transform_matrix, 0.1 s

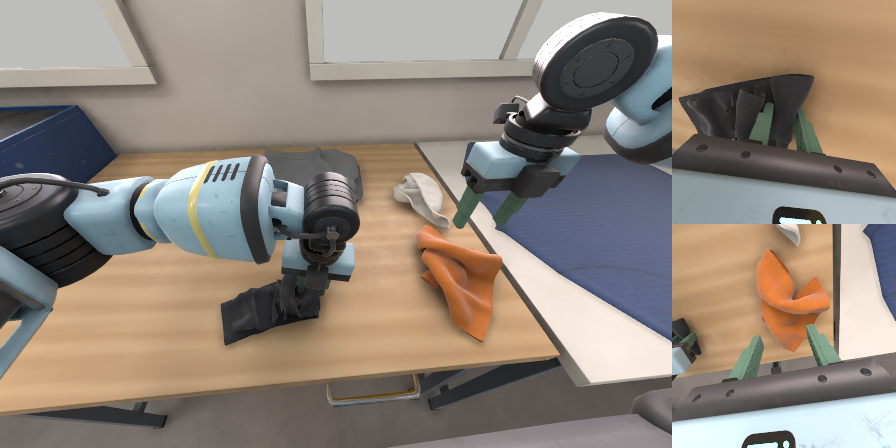R 460 -269 959, 0 1 -100, 0 -100 -1, 60. L 443 17 817, 3 19 -98, -12 -97 -19, 29. Base. Head -6 46. Camera 223 -8 1213, 70 -7 -72, -10 -99 0
right matrix: 1.000 -0.004 0.001 0.460 -0.004 -1.000 0.008 -0.269 0.001 -0.008 -1.000 0.959; gripper: 0.060
left matrix: 0.992 -0.121 0.026 0.443 -0.124 -0.974 0.187 0.017 0.003 -0.189 -0.982 0.817; gripper: 0.029
base: 0.000 0.000 0.000
head: -0.101 0.797

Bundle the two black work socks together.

right matrix: 1.000 -0.004 0.000 0.460 -0.004 -1.000 0.008 -0.269 0.000 -0.008 -1.000 0.959
left matrix: 0.992 -0.121 0.025 0.443 -0.124 -0.976 0.177 0.019 0.003 -0.179 -0.984 0.814; gripper: 0.025
head: -0.100 0.795
